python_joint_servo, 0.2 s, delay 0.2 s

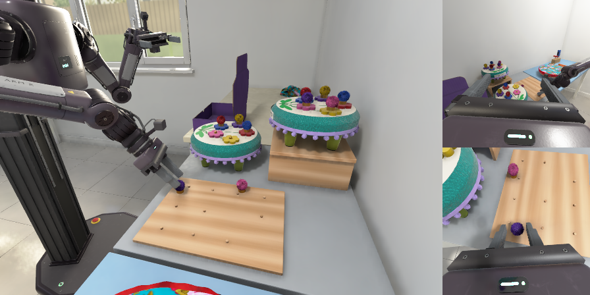R joints 59 80 -89 121 -30 -42 -65, 484 -311 55, 61 -7 -79, -11 -99 0, 42. L joints 15 25 18 139 -74 -4 -114, 445 91 402, 56 -83 -7, -83 -55 -12, 110. Torso joints 705. Base. Camera 564 -860 414, 8 89 -44, 99 -10 -2
right.servo_j([1.036, 1.388, -1.553, 2.120, -0.530, -0.731, -1.143])
right.gripper.move(0.042)
left.servo_j([0.255, 0.443, 0.315, 2.432, -1.286, -0.072, -1.981])
left.gripper.move(0.110)
torso.move(0.705)
base.move(0.000, 0.000, 0.000)

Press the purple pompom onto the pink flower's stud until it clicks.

right.servo_j([0.996, 1.358, -1.582, 2.068, -0.423, -0.728, -1.217])
right.gripper.move(0.016)
left.servo_j([0.255, 0.443, 0.316, 2.432, -1.286, -0.072, -1.981])
